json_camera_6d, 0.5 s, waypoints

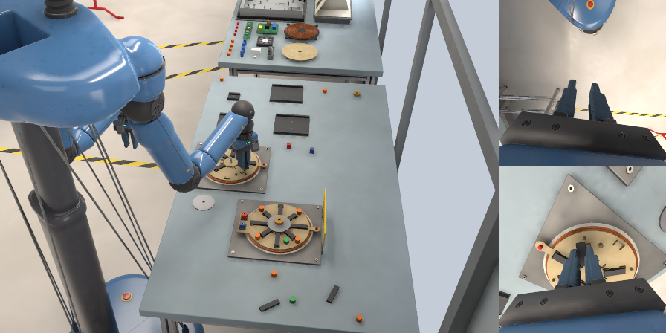R -22 -13 1939, 0 76 65, -78 41 -47, 14. L -456 -86 2077, 0 76 65, -97 -16 18, 25. Base. Camera 2174, 0 -76 -65
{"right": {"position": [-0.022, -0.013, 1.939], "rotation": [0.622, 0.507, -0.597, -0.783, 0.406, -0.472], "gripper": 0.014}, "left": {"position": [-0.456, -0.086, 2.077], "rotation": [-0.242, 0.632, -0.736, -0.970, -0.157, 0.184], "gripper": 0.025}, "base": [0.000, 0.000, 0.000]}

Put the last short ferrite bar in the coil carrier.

{"right": {"position": [-0.036, -0.009, 1.952], "rotation": [0.622, 0.512, -0.593, -0.783, 0.404, -0.473], "gripper": 0.000}, "left": {"position": [-0.455, -0.086, 2.077], "rotation": [-0.242, 0.632, -0.736, -0.970, -0.157, 0.185], "gripper": 0.025}, "base": [0.000, 0.000, 0.000]}
